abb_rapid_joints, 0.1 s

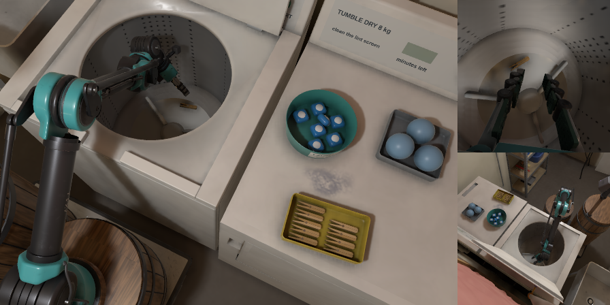R joints -102 60 137 -21 86 37, 135 737 173, 33 14 -93, 87 -42 25, 35. Camera 582 125 1410, -13 34 -93, 90 43 3
MoveAbsJ [-102.2,60.3,137.0,-21.1,85.8,36.8], vmax, fine, tool0;
g_MoveTo 35.2;

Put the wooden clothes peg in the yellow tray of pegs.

MoveAbsJ [-101.8,64.7,137.7,-19.2,86.9,50.3], vmax, fine, tool0;
